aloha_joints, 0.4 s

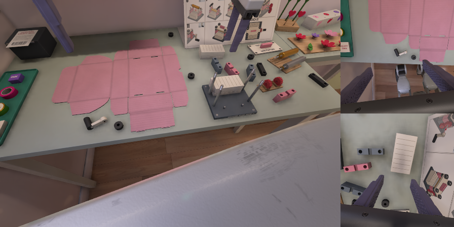R joints 111 44 -120 55 -70 87 -68, 573 -434 60, 0 0 -100, 96 -28 0, 68. L joints 135 30 -106 91 -51 98 -122, 419 135 245, 0 0 -100, 0 -100 0, 128. Torso joints 232. Base. Head -19 57. Camera 136 -24 387, 51 -18 -84, -33 -94 0
[2.360, 0.518, -1.848, 1.582, -0.896, 1.709, -2.126, 1.00, 1.930, 0.772, -2.090, 0.951, -1.214, 1.511, -1.185, 0.53, 0.232, 0.000, 0.000, 0.000, -0.340, 0.995]

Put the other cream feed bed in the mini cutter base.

[2.361, 0.517, -1.848, 1.583, -0.896, 1.710, -2.125, 1.00, 1.907, 0.679, -2.062, 0.929, -1.201, 1.511, -1.097, 0.53, 0.232, 0.000, 0.000, 0.000, -0.339, 0.994]
